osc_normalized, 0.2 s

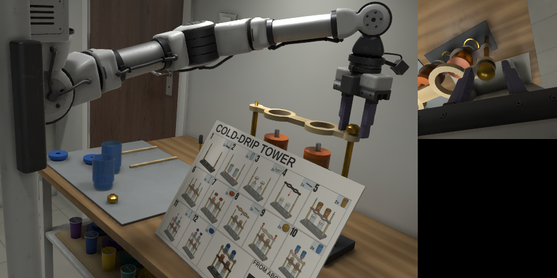R 722 -404 301, 0 0 -100, -40 -92 0, 48. Base. Camera -218 -710 548, 77 56 -30, 60 -79 8

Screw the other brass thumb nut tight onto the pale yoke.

[0.000, 0.000, 0.000, 0.000, 0.000, 0.000, 0.13, 0.000, 0.000, 0.000]
